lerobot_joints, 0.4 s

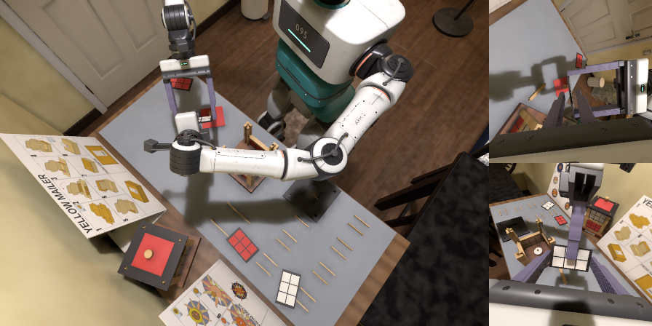R joints 109 42 -100 108 -76 43 1, 511 -11 227, 31 63 -71, 90 -45 0, 99. L joints 93 19 -79 55 -51 92 14, 520 8 231, -31 -63 -71, -31 -63 71, 28. Torso joints 373. Base. Camera 601 396 894, -18 -29 -94, -83 56 -1
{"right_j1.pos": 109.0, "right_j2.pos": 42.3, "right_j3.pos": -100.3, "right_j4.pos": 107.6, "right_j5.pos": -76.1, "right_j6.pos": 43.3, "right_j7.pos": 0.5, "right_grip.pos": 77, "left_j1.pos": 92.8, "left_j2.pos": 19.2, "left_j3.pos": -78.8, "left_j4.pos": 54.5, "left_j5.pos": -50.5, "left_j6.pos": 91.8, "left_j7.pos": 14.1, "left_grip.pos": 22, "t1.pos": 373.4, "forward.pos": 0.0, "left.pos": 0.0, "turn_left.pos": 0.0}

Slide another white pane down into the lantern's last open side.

{"right_j1.pos": 109.0, "right_j2.pos": 42.2, "right_j3.pos": -100.3, "right_j4.pos": 107.6, "right_j5.pos": -76.1, "right_j6.pos": 43.3, "right_j7.pos": 0.6, "right_grip.pos": 70, "left_j1.pos": 93.0, "left_j2.pos": 18.7, "left_j3.pos": -79.0, "left_j4.pos": 53.7, "left_j5.pos": -50.6, "left_j6.pos": 92.5, "left_j7.pos": 13.8, "left_grip.pos": 0, "t1.pos": 373.4, "forward.pos": 0.0, "left.pos": 0.0, "turn_left.pos": 0.0}
